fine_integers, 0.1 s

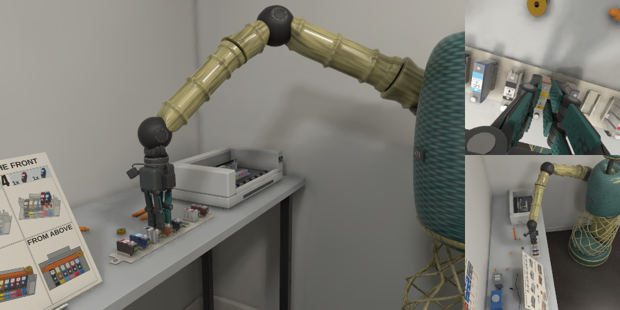R 852 -4 48, 0 1 -100, -44 -90 -1, 14. Base. Camera 574 926 409, 8 -98 -20, -100 -8 -2
85205,-433,4825,-30517,7140,22,1359,0,0,0

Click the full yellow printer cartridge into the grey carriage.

85211,-518,6343,-30530,7150,22,0,9,1,-1
